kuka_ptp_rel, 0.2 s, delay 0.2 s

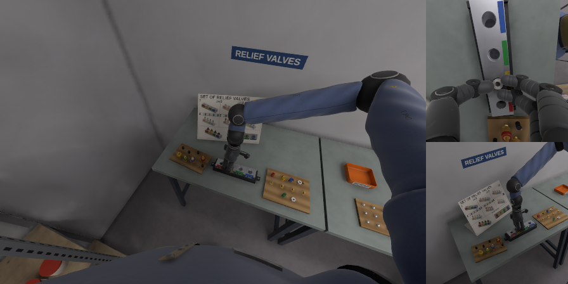R joints 85 24 -112 111 -69 -13 20, 616 -39 52, 0 0 -100, -91 42 0, 8, tips 0 -17 159, 15 16 161, -15 11 160. Torso joints 868. Base. Camera 134 4 829, 63 8 -77, 12 -99 0

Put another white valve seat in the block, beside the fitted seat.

PTP_REL {A1 0.08, A2 0.03, A3 0.06, A4 0.09, A5 -0.08, A6 0.07, A7 0.07}
GRIP(5.2)
